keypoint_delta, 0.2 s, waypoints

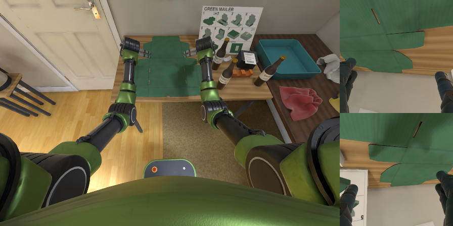R 181 582 754, -30 73 62, -93 -8 -35, 126, tips 0 -75 146, 12 74 147, -12 74 147. L -199 581 738, 25 72 64, -96 8 27, 126, tips 0 75 145, 12 -74 147, -12 -74 147. Base. Camera 704, 1 89 45, 100 -2 0

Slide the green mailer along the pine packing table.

R499564510500499500500500500t500500500i500500500m500500500 L500564511500500500500500500i500500500m500500500 B500500500
